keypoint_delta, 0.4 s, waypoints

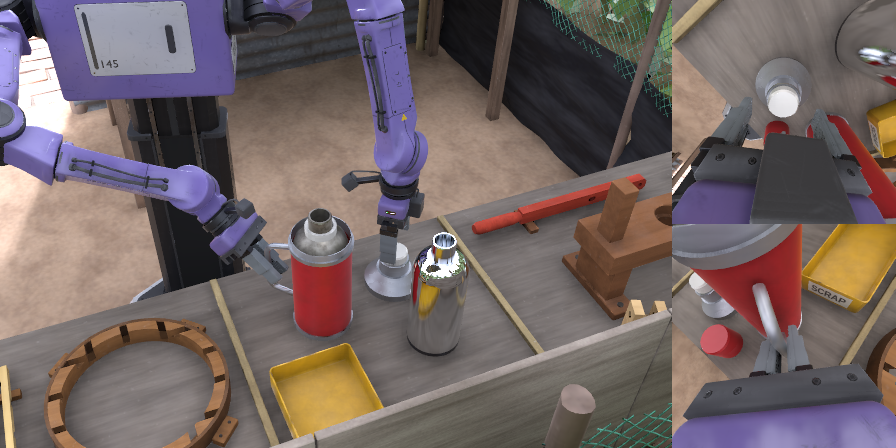R -115 1001 956, 68 67 -31, -41 0 -91, 15. L 105 998 1035, 0 100 -1, -32 -1 -95, 86. Camera 1110, 0 68 73, 100 1 0

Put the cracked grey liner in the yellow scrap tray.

R500500500494500487506500513 L488390490500501502500499502
